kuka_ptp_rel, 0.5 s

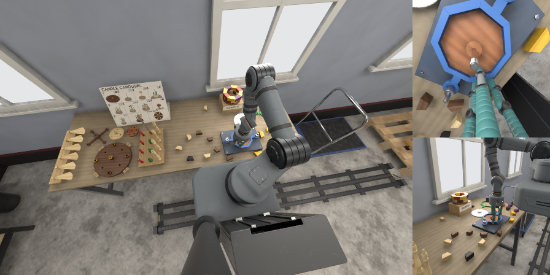R joints 62 -67 68 132 6 -24 25, 364 -119 51, 0 0 -100, -25 -97 0, 29. Torso joints 906. Base. Camera 3 159 940, 46 -7 -89, -16 -99 0

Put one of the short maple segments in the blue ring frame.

PTP_REL {A1 -6.64, A2 -6.37, A3 -5.89, A4 6.23, A5 -0.72, A6 0.04, A7 16.96}
GRIP(50.2)
